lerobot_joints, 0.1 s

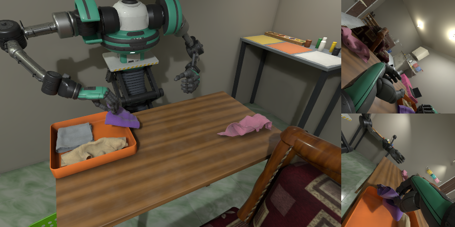R joints 80 85 -88 110 147 -47 -92, 439 -228 97, 16 37 -91, 14 91 40, 1, tips 16 42 122, 21 58 125, 4 57 124, -12 54 122, -27 56 109. L joints -6 43 -18 129 77 0 50, 450 69 164, 26 -96 9, -97 -26 1, 26, tips 15 -26 124, 21 -67 125, 4 -67 125, -13 -68 121, -28 -69 109. Torso joints 198. Base. Camera 1140 -333 541, -73 38 -56, 46 89 1
{"right_j1.pos": 80.3, "right_j2.pos": 85.2, "right_j3.pos": -88.2, "right_j4.pos": 110.0, "right_j5.pos": 146.9, "right_j6.pos": -47.3, "right_j7.pos": -91.9, "right_grip.pos": 1, "right_thumb_x.pos": 16.0, "right_thumb_y.pos": 42.1, "right_thumb_z.pos": 122.2, "right_index_x.pos": 20.8, "right_index_y.pos": 57.9, "right_index_z.pos": 125.2, "right_middle_x.pos": 4.1, "right_middle_y.pos": 57.4, "right_middle_z.pos": 124.4, "right_ring_x.pos": -12.4, "right_ring_y.pos": 54.0, "right_ring_z.pos": 121.9, "right_little_x.pos": -27.2, "right_little_y.pos": 56.3, "right_little_z.pos": 108.8, "left_j1.pos": -5.7, "left_j2.pos": 43.3, "left_j3.pos": -18.1, "left_j4.pos": 128.9, "left_j5.pos": 76.9, "left_j6.pos": -0.4, "left_j7.pos": 49.6, "left_grip.pos": 27, "left_thumb_x.pos": 15.0, "left_thumb_y.pos": -26.4, "left_thumb_z.pos": 124.2, "left_index_x.pos": 21.2, "left_index_y.pos": -67.1, "left_index_z.pos": 125.3, "left_middle_x.pos": 4.0, "left_middle_y.pos": -67.0, "left_middle_z.pos": 125.0, "left_ring_x.pos": -12.7, "left_ring_y.pos": -67.5, "left_ring_z.pos": 121.5, "left_little_x.pos": -27.8, "left_little_y.pos": -69.3, "left_little_z.pos": 109.5, "t1.pos": 197.5, "forward.pos": 0.0, "left.pos": 0.0, "turn_left.pos": 0.0}

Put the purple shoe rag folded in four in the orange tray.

{"right_j1.pos": 77.6, "right_j2.pos": 85.3, "right_j3.pos": -88.8, "right_j4.pos": 106.1, "right_j5.pos": 153.1, "right_j6.pos": -49.4, "right_j7.pos": -99.2, "right_grip.pos": 0, "right_thumb_x.pos": 16.0, "right_thumb_y.pos": 46.7, "right_thumb_z.pos": 121.3, "right_index_x.pos": 20.3, "right_index_y.pos": 54.4, "right_index_z.pos": 123.5, "right_middle_x.pos": 4.2, "right_middle_y.pos": 55.8, "right_middle_z.pos": 123.6, "right_ring_x.pos": -12.4, "right_ring_y.pos": 54.3, "right_ring_z.pos": 121.9, "right_little_x.pos": -27.1, "right_little_y.pos": 56.2, "right_little_z.pos": 108.8, "left_j1.pos": -5.7, "left_j2.pos": 43.3, "left_j3.pos": -18.1, "left_j4.pos": 128.9, "left_j5.pos": 76.9, "left_j6.pos": -0.4, "left_j7.pos": 49.6, "left_grip.pos": 27, "left_thumb_x.pos": 15.1, "left_thumb_y.pos": -26.2, "left_thumb_z.pos": 124.2, "left_index_x.pos": 21.1, "left_index_y.pos": -66.7, "left_index_z.pos": 125.3, "left_middle_x.pos": 4.0, "left_middle_y.pos": -67.1, "left_middle_z.pos": 125.0, "left_ring_x.pos": -12.7, "left_ring_y.pos": -67.6, "left_ring_z.pos": 121.5, "left_little_x.pos": -27.8, "left_little_y.pos": -69.5, "left_little_z.pos": 109.5, "t1.pos": 197.5, "forward.pos": 0.0, "left.pos": 0.0, "turn_left.pos": 0.0}
